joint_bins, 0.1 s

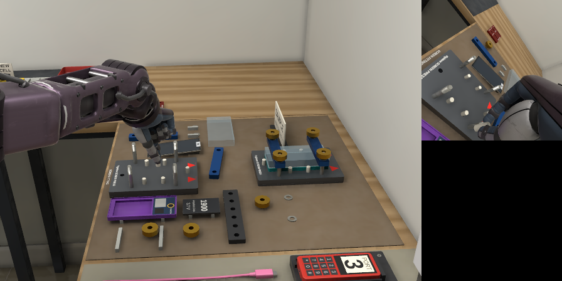R joints 99 82 -111 124 88 -41 -27, 415 -237 97, 19 -10 -98, 45 89 0, 0, tips 13 32 104, 14 48 105, 5 38 53, -8 35 48, -18 34 43. Torso joints 616. Base. Camera 190 -968 537, 36 80 -48, 91 -42 -2

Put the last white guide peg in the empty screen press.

123 120 128 137 115 131 138 0 128 128 128 128 128 128 128 128 128 128 128 128 128 128 128 128 128 128 128
